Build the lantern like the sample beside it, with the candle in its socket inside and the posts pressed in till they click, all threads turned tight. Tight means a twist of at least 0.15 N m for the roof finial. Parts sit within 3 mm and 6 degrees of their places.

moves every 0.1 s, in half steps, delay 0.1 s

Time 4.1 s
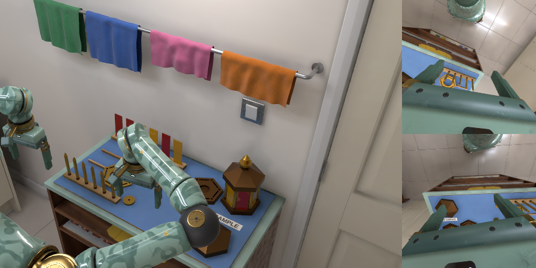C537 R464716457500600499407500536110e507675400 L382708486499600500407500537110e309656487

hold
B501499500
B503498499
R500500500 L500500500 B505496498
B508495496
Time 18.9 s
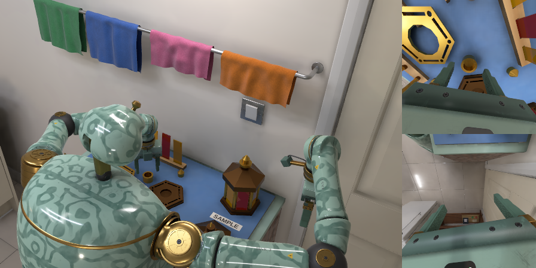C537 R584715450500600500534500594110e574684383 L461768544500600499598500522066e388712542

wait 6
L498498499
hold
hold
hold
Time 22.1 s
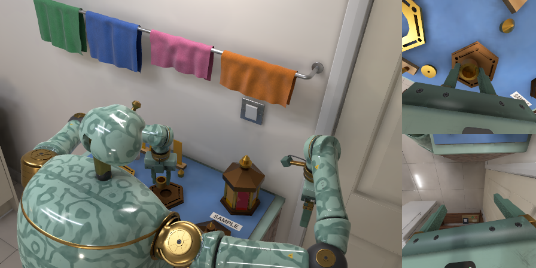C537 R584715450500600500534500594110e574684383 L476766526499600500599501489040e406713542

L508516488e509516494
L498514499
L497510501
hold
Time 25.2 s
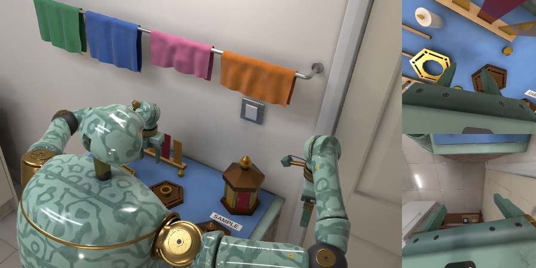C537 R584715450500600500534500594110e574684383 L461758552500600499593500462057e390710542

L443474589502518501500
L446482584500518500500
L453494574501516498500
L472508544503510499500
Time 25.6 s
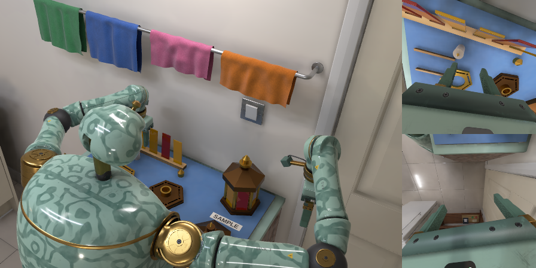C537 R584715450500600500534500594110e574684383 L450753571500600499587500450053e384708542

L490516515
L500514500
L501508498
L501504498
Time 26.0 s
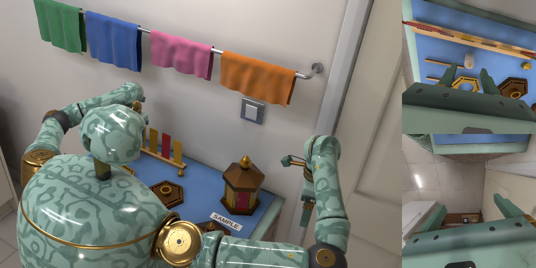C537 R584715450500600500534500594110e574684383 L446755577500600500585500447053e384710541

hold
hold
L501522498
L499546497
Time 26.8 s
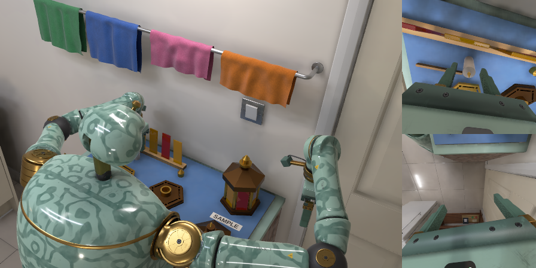C537 R584715451500600500534500594110e574684383 L446766577500600500585500447053e384716540

hold
hold
L498498499500498500471
hold
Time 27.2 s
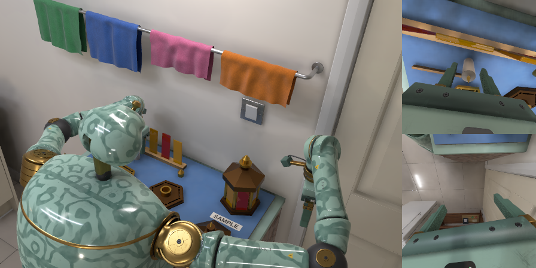C537 R584715450500600500534500594110e574684383 L446769577500600500585500447053e384717540

hold
hold
L500498500
L500488500500502500496
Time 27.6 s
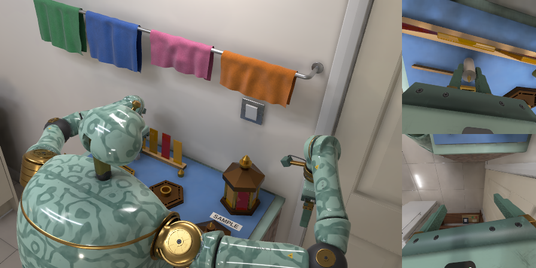C537 R584715450500600500534500594110e574684383 L446768577500600500585500447027e384717540

L502476494500500500500
L515466472500494500500
L533462445500488500500
L547468423499486502500
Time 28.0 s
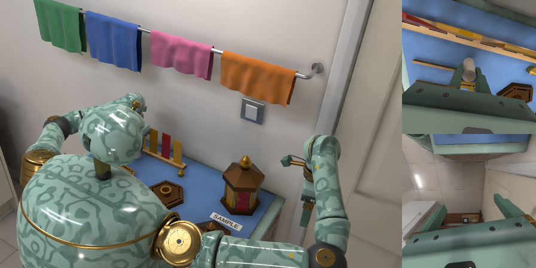C537 R584715451500600500534500594110e574684383 L448763573500600500586500450027e384715540

L553478413499484502500
L558482409500482500500
L557484406498480499500
L557484406498480499500
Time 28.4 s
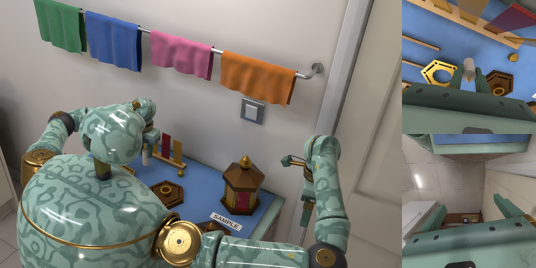C537 R584715450500600500534500594110e574684383 L460758555500600501592501461027e388712542

L558482404498482499500
L559482407499482502500
L556484408499482502500e568482501
L553490413498482499500e564490496
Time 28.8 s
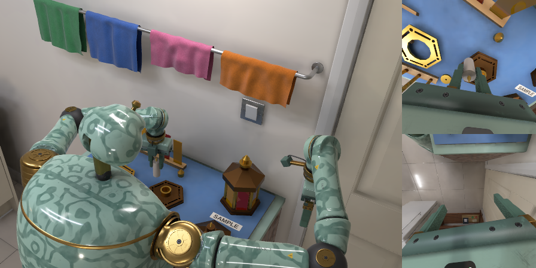C537 R584715450500600500534500594110e574684383 L472755535499600500597501474027e399707543

L545498425498484499500e555492495
L526508455e534502495
L510516485
L500514500
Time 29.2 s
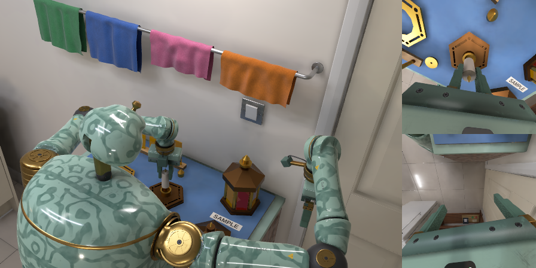C537 R584715450500600500534500594110e574684383 L480756522499600500598501482027e410706542

L499508502
hold
hold
L498500499
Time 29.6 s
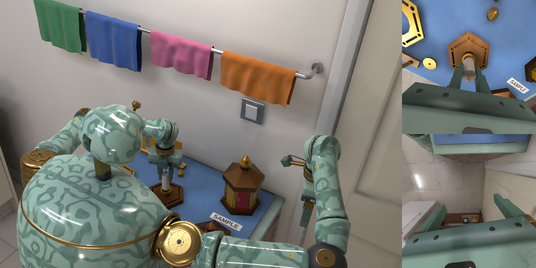C537 R584715450500600500534500594110e574684383 L480757522499600500598501482027e410707542

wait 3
L500504500501500498500
L497512501504500498500
L497516501
L500516500
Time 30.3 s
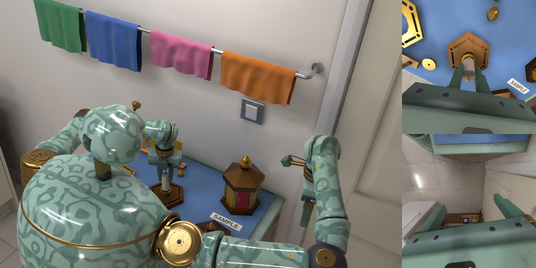C537 R584715450500600500534500594110e574684383 L480759523500600501598500482027e410709542

L501510498
hold
hold
hold
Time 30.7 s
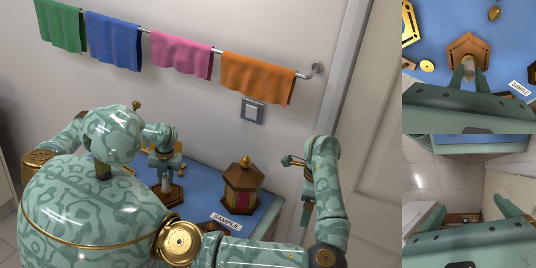C537 R584715450500600500534500594110e574684383 L480761522500600501598500482027e410710541

L499514502
L499528502
L500526500
L498512499500500500519
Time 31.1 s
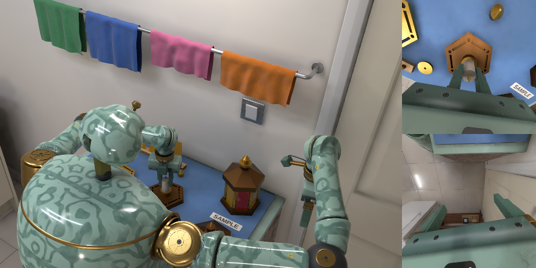C537 R584715450500600500534500594110e574684383 L480765523500600501598500482027e409712541

hold
hold
hold
L501494498
L501472498
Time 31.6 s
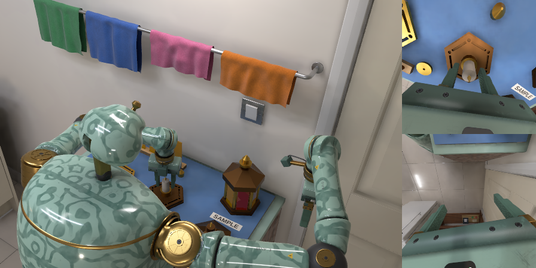C537 R584715450500600500534500594110e574684383 L479766523500600501598500482046e409713541

L494446498500498500500
L472428496500490500497
L446424492500478500500
L422442488498468499500
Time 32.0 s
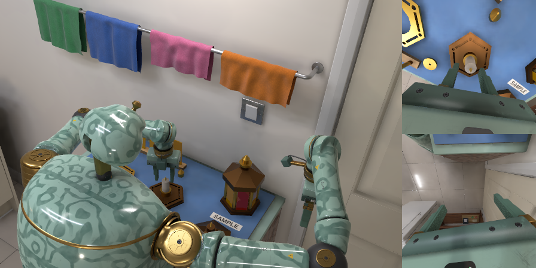C537 R584715450500600500534500594110e574684383 L477756522500600501599500485046e407706542

L404462487497462501493
L397474487496460502500
L396476484498460503496
L396478484499460502500
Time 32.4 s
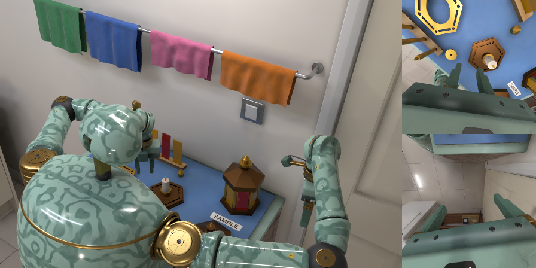C537 R584715450500600500534500594110e574684383 L459746520501600501599499511036e390696544

L398478485499460502496
L403484486499462502500
L415492489499466502500
L448506493499478502500
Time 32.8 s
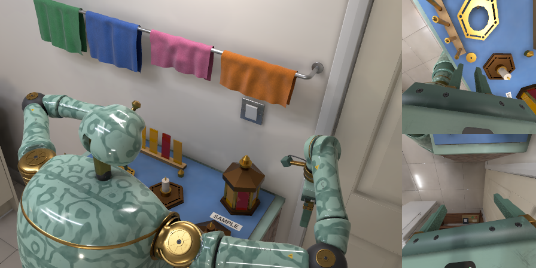C537 R584715450500600500534500594110e574684383 L438742517500600501592499538028e369691539

L479516496
L498516499
L500510500
hold
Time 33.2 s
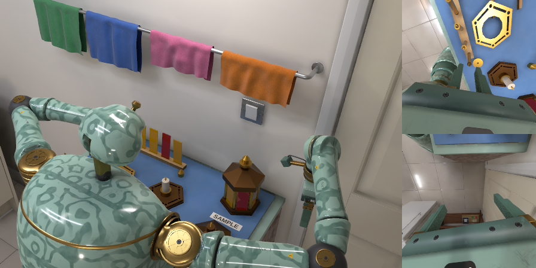C537 R584715450500600500534500594110e574684383 L431744516500600500588500547028e361692535

L498500499
hold
hold
L500520500
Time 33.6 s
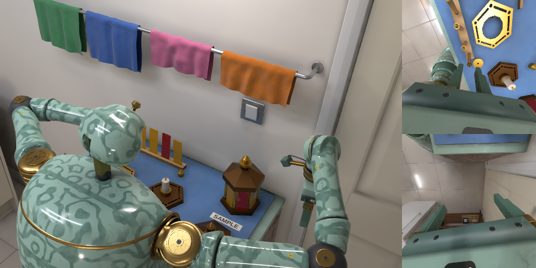C537 R584715450500600500534500594110e574684383 L431745516500600500588500547028e362692536

L498544499
L498558499
L500562500
L501560498
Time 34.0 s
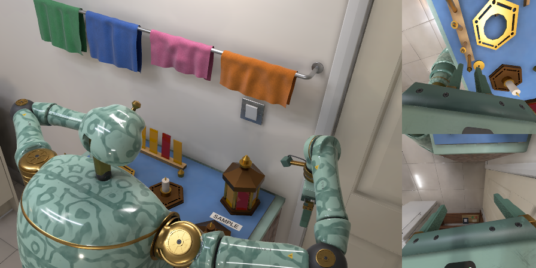C537 R584715450500600500534500594110e574684383 L431752516499600500588501547028e362697536

L499554497500500500500
L498534499
L498514499
L500502500
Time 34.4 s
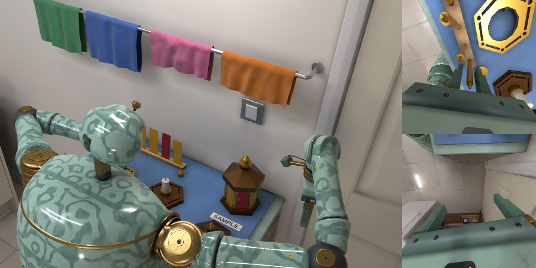C537 R584715450500600500534500594110e574684383 L431763516499600500588501547028e362703536

L500500500
L500500500500500500472
hold
hold
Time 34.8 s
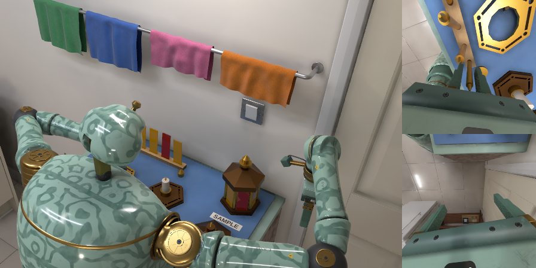C537 R584715450500600500534500594110e574684383 L431764516499600500588501547013e362703535

hold
L498496499
L498482499
L504464498
L529452499
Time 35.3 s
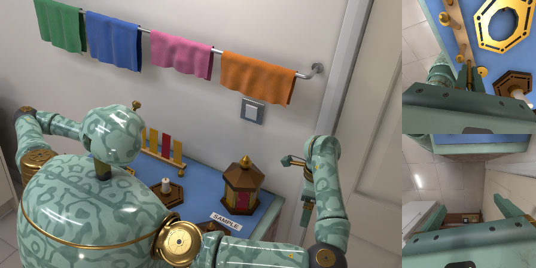C537 R584715451500600500534500594110e574684383 L431763516499600500588501547011e362703535

L558448499500498500500
L581454499500496500500
L593460500
L595464499500496500500
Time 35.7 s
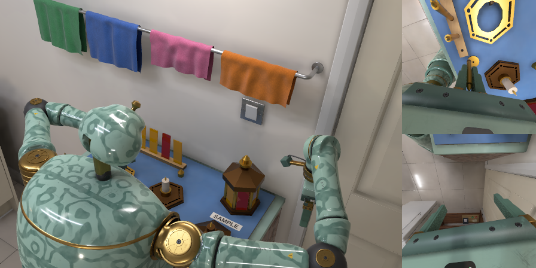C537 R584715450500600500534500594110e574684383 L439754516499600500588501548011e374696541

L595464499e598478513
L597464500499496497500e594482505
L597466500499496497500
L597472500501496498500
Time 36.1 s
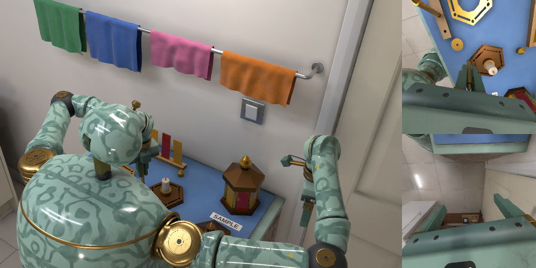C537 R584715450500600500534500594110e574684383 L462745516498600500586501550011e396691544

L594482501501496498500
L587514501
L575546501501498498500
L560568503501498498500
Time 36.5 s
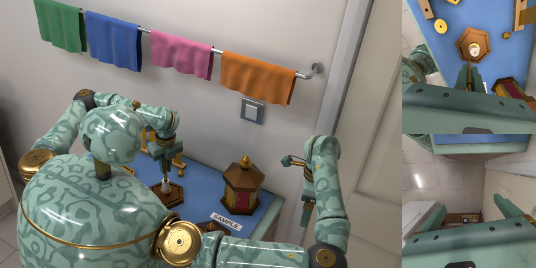C537 R584715450500600500534500594110e574684383 L482743516498600500585502553011e415689541

L546572503
L525556502
L507534500
L497518501
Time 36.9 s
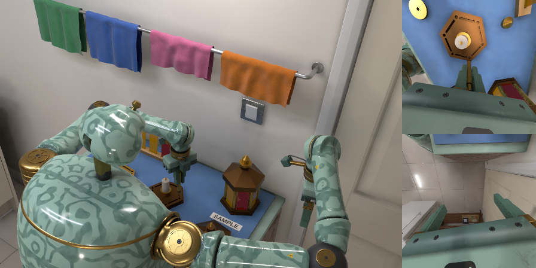C537 R584715451500600500534500594110e574684383 L493756516498600500585501553011e424698539

L497510501
L499504502500498500500
L500502500
L498500499
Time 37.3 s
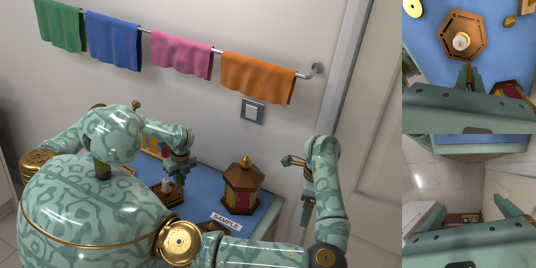C537 R584715450500600500534500594110e574684383 L493759516499600500584501554011e424700539

hold
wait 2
L500504500
L501510498
L499516497
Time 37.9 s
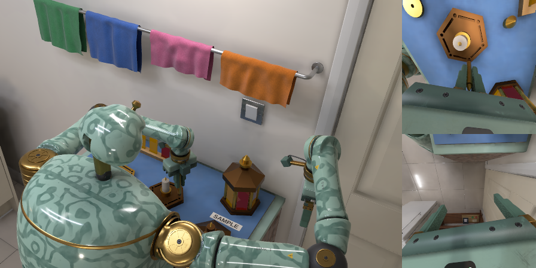C537 R584715450500600500534500594110e574684383 L492759516499600500584501554011e424701539

L498518499
hold
hold
hold
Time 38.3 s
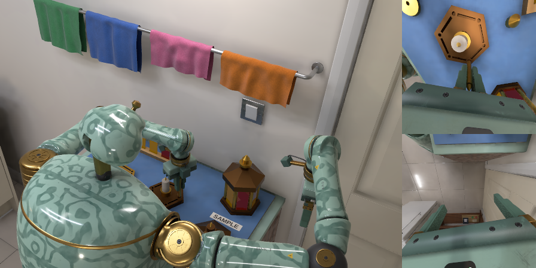C537 R584715450500600500534500594110e574684383 L492762516499600500584501554011e424703538

L500514500
L500528500
L498522499
hold
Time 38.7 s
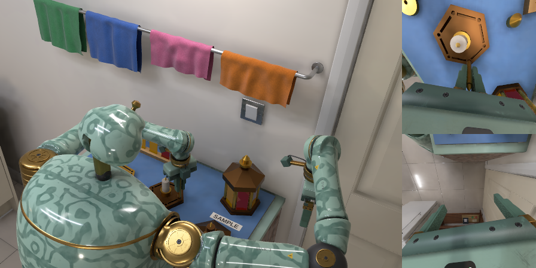C537 R584715450500600500534500594110e574684383 L493764516499600500584501554011e424704538

hold
hold
L498508499
L498496499
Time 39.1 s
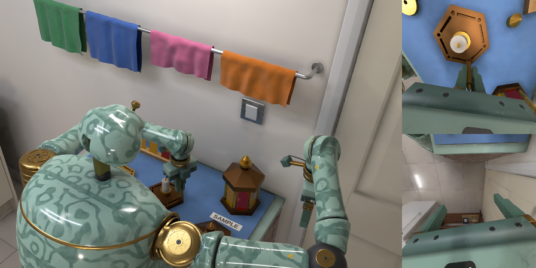C537 R584715450500600500534500594110e574684383 L493764516499600500584501554011e424704538

L498494499
hold
hold
hold
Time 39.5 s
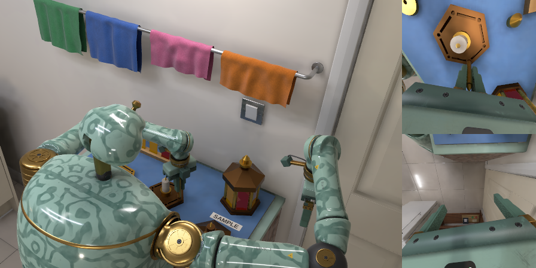C537 R584715451500600500534500594110e574684383 L492764516500600500584500554011e423704539

L500494500502500501517
hold
L498496499
hold
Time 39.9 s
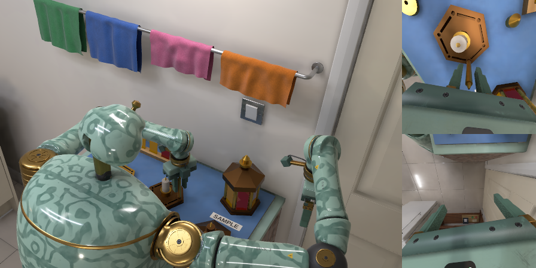C537 R584715450500600500534500594110e574684383 L493763516500600500584500554028e424703539

L498496499
L498472499
L498444499e501470503
L496416500
